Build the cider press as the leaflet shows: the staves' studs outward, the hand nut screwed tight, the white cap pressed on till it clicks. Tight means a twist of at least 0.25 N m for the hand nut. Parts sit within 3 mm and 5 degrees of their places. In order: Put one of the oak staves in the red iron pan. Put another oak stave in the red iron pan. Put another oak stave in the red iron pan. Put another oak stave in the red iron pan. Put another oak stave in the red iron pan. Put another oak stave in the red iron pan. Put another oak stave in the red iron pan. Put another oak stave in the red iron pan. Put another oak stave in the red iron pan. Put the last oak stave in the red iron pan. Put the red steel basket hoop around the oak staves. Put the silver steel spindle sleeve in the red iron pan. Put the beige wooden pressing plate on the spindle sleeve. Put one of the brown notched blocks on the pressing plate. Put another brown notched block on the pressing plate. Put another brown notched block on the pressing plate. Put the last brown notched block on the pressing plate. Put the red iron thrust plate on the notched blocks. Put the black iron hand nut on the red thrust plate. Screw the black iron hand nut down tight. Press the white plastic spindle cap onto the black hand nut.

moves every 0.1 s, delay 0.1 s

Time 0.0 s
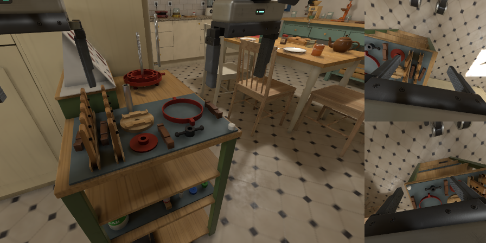C534 R529533333500600501410500457110e589486294 L451530313500600500410500456110e410506262 E474534

hold
R500498500 L500498500
R500494500e500494500 L500494500e500494500
R500488500e500487500 L500488500e500487500
R500482500e500482500 L500482500e500482500
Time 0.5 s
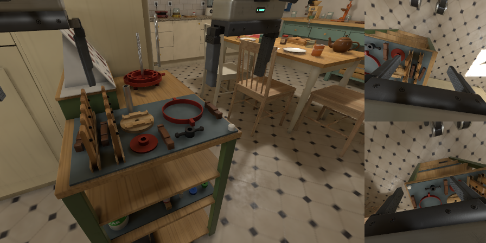C534 R529533333500600500410500457110e589486294 L451529313500600500410500456110e410506262 E474535

R500477500e500480500 L500477500e501479500
R500474500e499478499 L500474500e502477500
R500478500e499479499 L500477500e501478500
R500481500e500480500 L500480500e500480500
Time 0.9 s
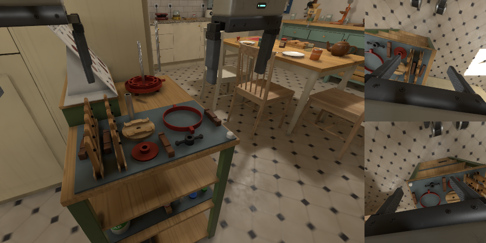C534 R529531333500600501410500457110e589486294 L451527313500600500410500456110e411506262 E474534

R500481500e500480500 L500481500e500481500
R500481500e500481500 L500482500e499481500
R500481500e500481500 L500482500e500481500
R500482500e500481501 L500482500e499481500
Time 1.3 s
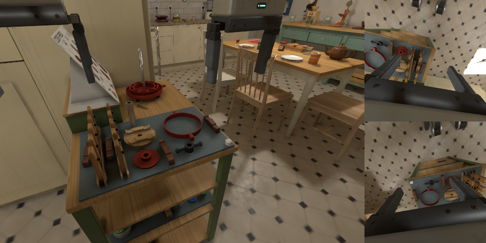C534 R529531333500600500410500457110e589486294 L451528313500600500410500456110e411506262 E474534

R500480500e500480500 L500480500e500480500
R500480500e500480500 L500480500e500480500
R500480500e500480500 L500479500e500480500
R500481500e500480500 L500480500e500480500
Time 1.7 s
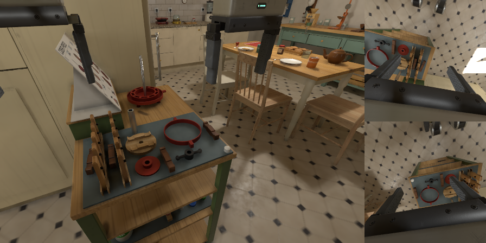C534 R529531333500600500410500457110e589486294 L451528313500600500410500456110e411506262 E474534

R500481500e500481500 L500481500e500481500
R500481500e500481500 L500482500e499482500
R500483500e501481501 L500484500e498482500
R500489500e501484501 L500488500e497485500
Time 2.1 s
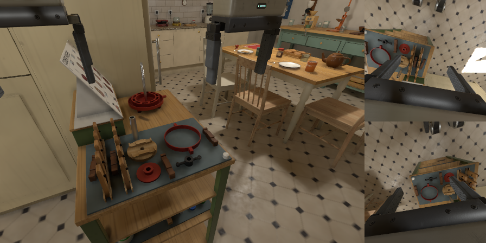C534 R529531333500600501410500457110e589486294 L451528313500600500410500456110e411506262 E474534

R500495500e501491501 Le498492500
L500499500
hold
hold
L500499500
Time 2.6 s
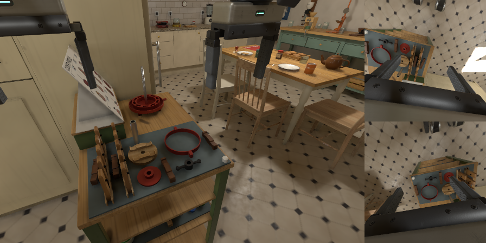C534 R529534333500600500410500457110e589486294 L451530313500600500410500456110e410506262 E474534

hold
B500500498
B501500494
B501500489
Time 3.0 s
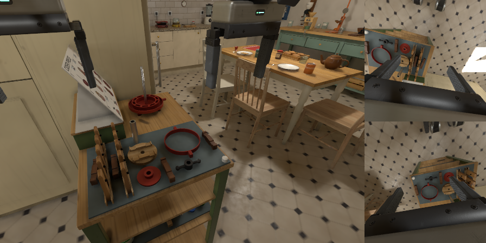C534 R529533333500600501410500457110e589486295 L451530313500600500410500456110e410506262 E474534

B502500484
B503500478
B503500473
L501500501 B503500468
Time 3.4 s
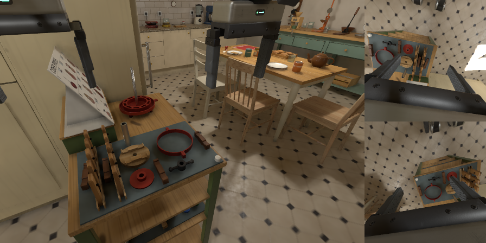C534 R529533333500600501410500457110e589486295 L451530313500600500410500456110e410506261 E474534

R501500500 B504500463
B505500459
B506500454
B506499450
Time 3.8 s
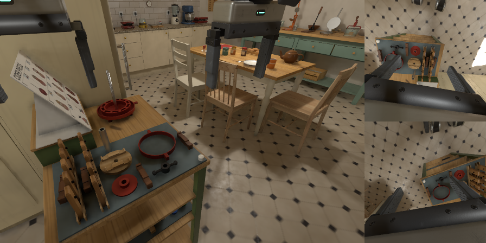C534 R529533333500600500410500457110e588486296 L451530313500600500410500456110e410506260 E474534

B506499446
R501500500 B506500442
B507500438
L500500500 B508500434
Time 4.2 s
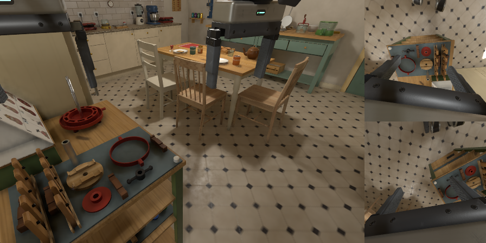C534 R529533333500600500410500457110e588486296 L451530313500600500410500456110e410506260 E474534

R501500500 B508499431
B508499428
B508499426
B509500424
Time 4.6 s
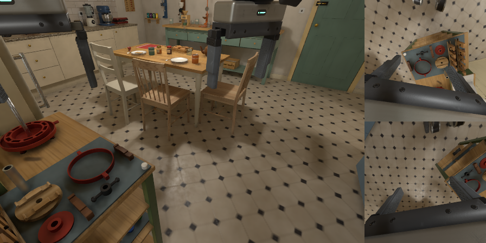C534 R529533333500600500410500457110e588486296 L451530313500600500410500456110e409506259 E474534

B509500422
B509499420
B509499418
B510499417
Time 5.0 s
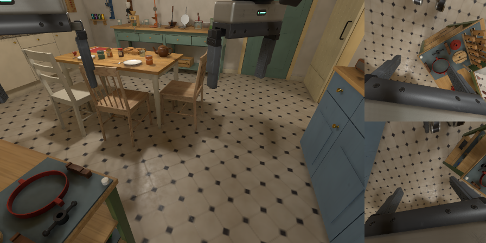C534 R529533333500600500410500457110e588486296 L451530313500600500410500456110e409506259 E474534

B510499417
L500500500 B510499416
B509500416
B509500417
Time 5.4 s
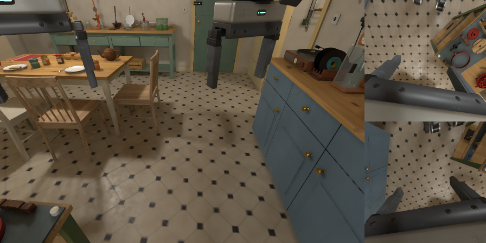C534 R529533333500600500410500457110e588486297 L451530313500600500410500456110e409506259 E474534

B509499417
B510499418
B510499419
B509499421
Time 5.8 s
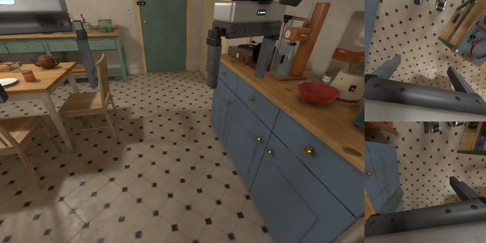C534 R529533333500600500410500457110e588486296 L451530313500600500410500456110e409506259 E474534

B508500423
B508500426
B508499428
B508499430
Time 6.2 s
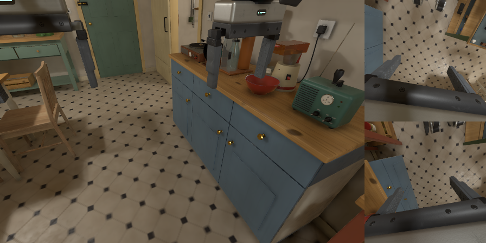C534 R529533333500600501410500457110e588486296 L451530313500600500410500456110e410506259 E474534

B508500434
B507500437
B507500441
B507500445
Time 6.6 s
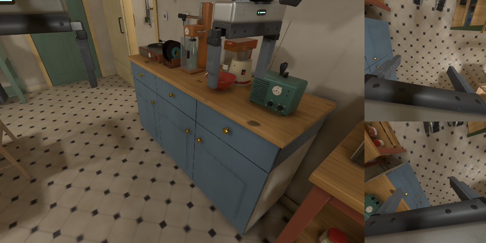C534 R529533333500600500410500457110e588486296 L451530313500600500410500456110e410506260 E474534

B506499449
R499500500 L499500500 B505499453
B505500457
B504500462
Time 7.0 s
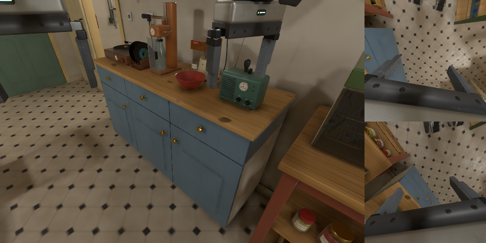C534 R529533333500600500410500457110e588486295 L451530313500600500410500456110e410506261 E474534

B504500467
B503500472
B503500477
R499500500 L499500499 B502500482
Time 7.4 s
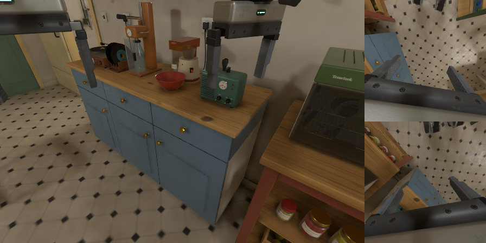C534 R529533333500600500410500457110e589486295 L451530313500600500410500456110e410506261 E474534

B501500488
B501500493
hold
R499500500 B503500503
